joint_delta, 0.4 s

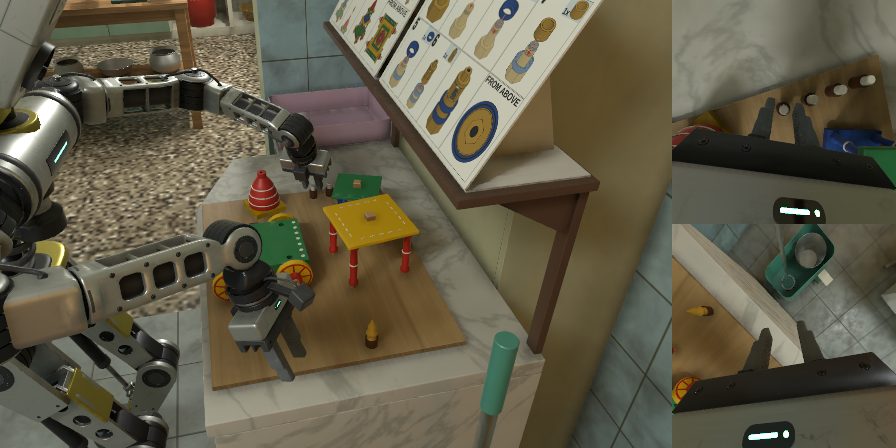R joints 120 65 -124 105 -98 71 65, 486 -363 146, 31 -14 -94, -42 -91 0, 36. L joints 79 35 -89 75 -121 90 107, 568 289 50, 18 39 -90, 91 -41 0, 26. Torso joints 390. Base. Camera 490 -916 775, 9 81 -58, 99 -12 -1

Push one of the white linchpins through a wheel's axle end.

L500500500501500500500474
